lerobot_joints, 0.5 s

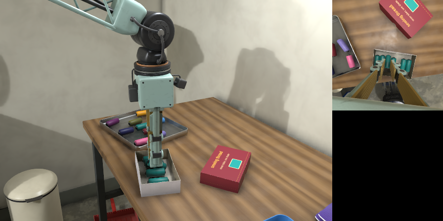R joints 2 58 58 0 63 15, 1055 -37 52, 2 -1 -100, -28 -96 0, 21. Torso joints 25. Base. Camera 747 -680 484, 43 82 -38, 89 -46 1
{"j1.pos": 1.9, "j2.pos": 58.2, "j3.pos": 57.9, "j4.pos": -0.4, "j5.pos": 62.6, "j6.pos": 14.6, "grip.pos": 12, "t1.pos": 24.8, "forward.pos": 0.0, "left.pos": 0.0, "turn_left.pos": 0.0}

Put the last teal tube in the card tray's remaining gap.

{"j1.pos": 1.9, "j2.pos": 58.3, "j3.pos": 57.9, "j4.pos": -0.4, "j5.pos": 62.5, "j6.pos": 14.6, "grip.pos": 21, "t1.pos": 24.8, "forward.pos": 0.1, "left.pos": 0.0, "turn_left.pos": 0.0}
